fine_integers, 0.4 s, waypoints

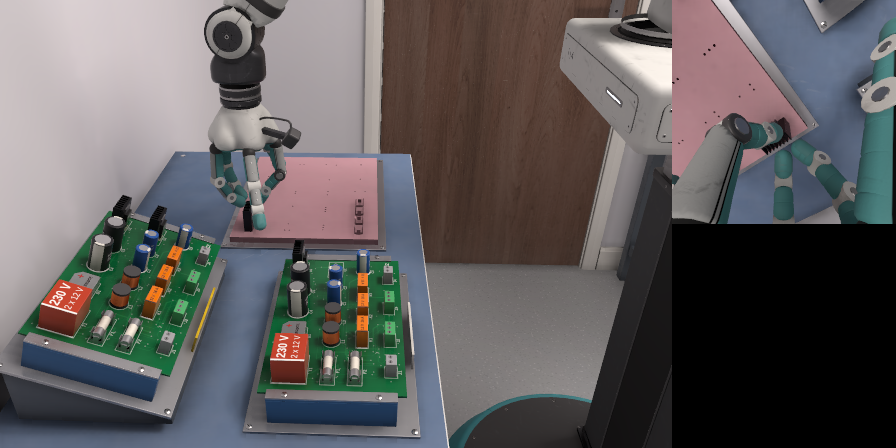R 639 0 63, 0 4 -100, 100 0 0, 15, tips 0 -16 145, 109 -35 133, 9 12 145, -10 12 145, -110 -36 132. Base. Camera 455 846 516, 5 -86 -51, -100 -5 -1
63890,-29,6312,-21957,-21996,-469,1505,0,-1583,14518,10868,-3510,13313,939,1186,14509,-956,1236,14496,-10987,-3581,13186,0,0,0

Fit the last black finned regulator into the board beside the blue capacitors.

64553,-1419,5822,-22004,-22036,-459,2144,0,-1931,14689,11393,-3670,12807,1149,1482,14666,-1159,1539,14652,-11285,-3710,12879,-8,-22,1
